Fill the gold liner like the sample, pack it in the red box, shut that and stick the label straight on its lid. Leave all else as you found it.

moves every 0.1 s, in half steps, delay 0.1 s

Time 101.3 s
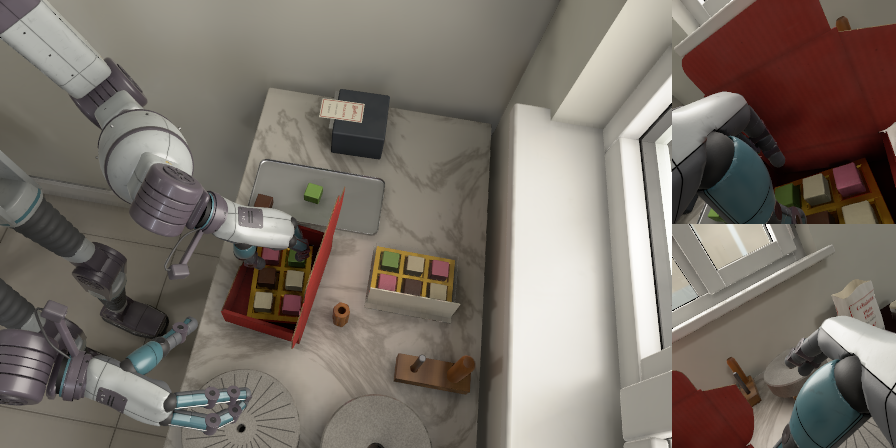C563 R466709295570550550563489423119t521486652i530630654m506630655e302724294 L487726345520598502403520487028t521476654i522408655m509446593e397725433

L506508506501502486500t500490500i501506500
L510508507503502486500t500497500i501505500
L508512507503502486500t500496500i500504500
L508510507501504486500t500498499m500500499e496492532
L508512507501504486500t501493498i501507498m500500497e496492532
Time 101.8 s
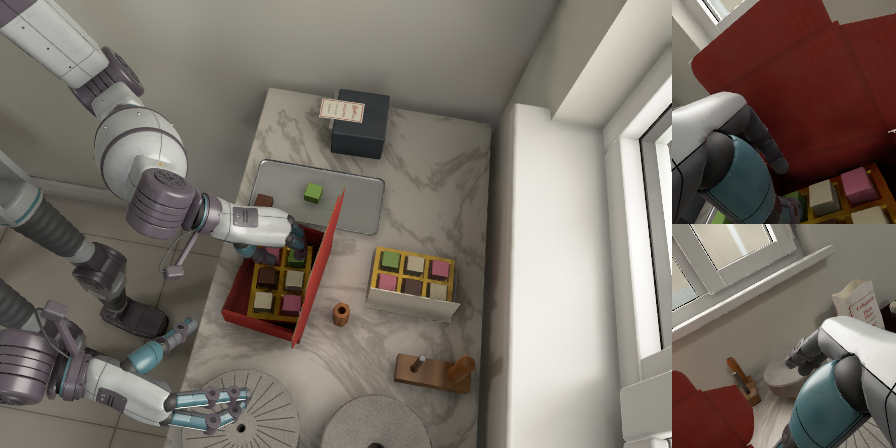C563 R466709295570550550563489423119t521486652i530630654m506630655e302724294 L489729347531595503406532490015t521467654i523418655m509446593e395724440

L508508507501502488500t500499500i500501500m499500500e496494526
L504508502501502492500t500496499i500504499m500500499
L504504502501502492500t500493498i501507498m500500497
L504506502t499500500i500500501m500500501
L504506502500500496500t499504501i499495501
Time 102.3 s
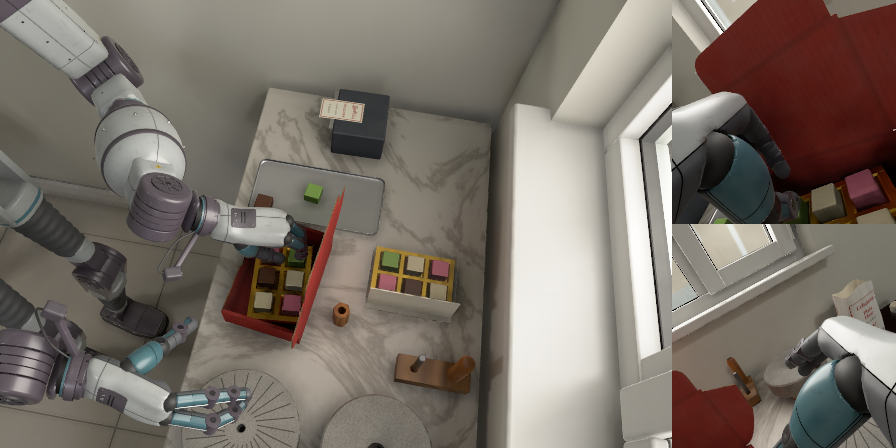C563 R466709295570550550563489423119t521486652i530630654m506630655e302724294 L490730348539592503408539492005t522460652i524424653m508446590e394722444

L504506500500500494500t500505502
L502504500
L502502500
hold
hold
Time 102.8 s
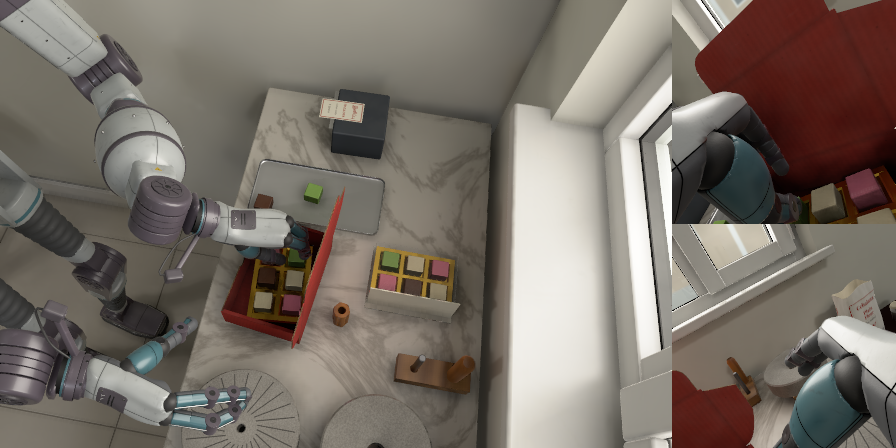C563 R466709295571550550563489423119t521486652i530630654m506630655e302724294 L491731348541591503409541492013t521465654i523419654m508446593e393722445

L500502500
L500508500
L500516500
L500522500
L500528500
L500528500
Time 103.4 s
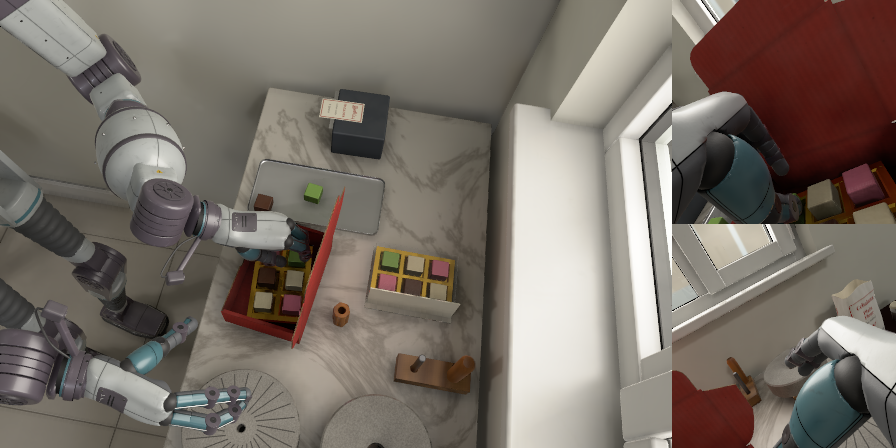C563 R466709295570550550563489423119t521486652i530630654m506630655e302724294 L491734348541591503409541492013t521465654i523419654m508446593e392722445

L502526500
L506516500e506498504
L510508499
L512500499t500501500
L512498499
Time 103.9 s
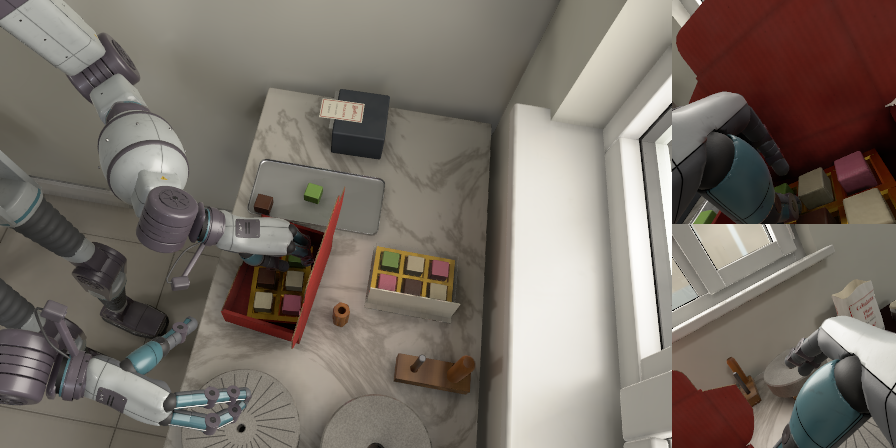C563 R466709296570550550563489423119t521486652i530630654m506630655e302724294 L493739348541591503409541492013t521465653i523419654m508446593e393722445

L508498499
hold
hold
L500500500
hold
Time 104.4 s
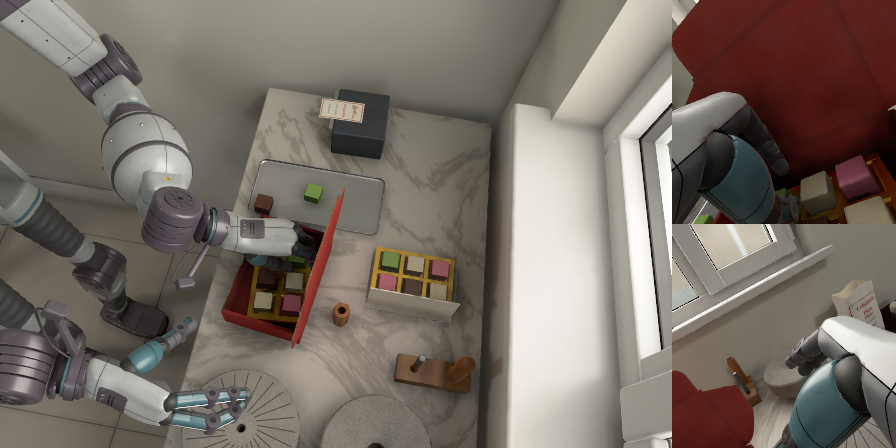C563 R466709296571550550563489423119t521486652i530630654m506630655e302724294 L494739348541591503409541492013t521466653i523419654m508446593e393722445

L496494502
L492488505
L489486513
L491490519
L494500524
